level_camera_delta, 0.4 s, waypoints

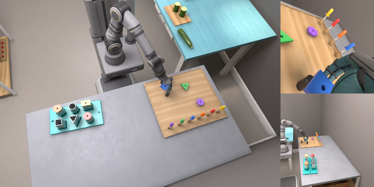R 208 1053 531, 1 100 -1, 75 -1 -66, 38, tips 13 13 105, 19 64 105, 4 63 105. Base. Camera 1988, 4 91 41, 100 -4 0

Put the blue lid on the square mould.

R435483475501508501485t502537486i499480495m500481493 B500500500
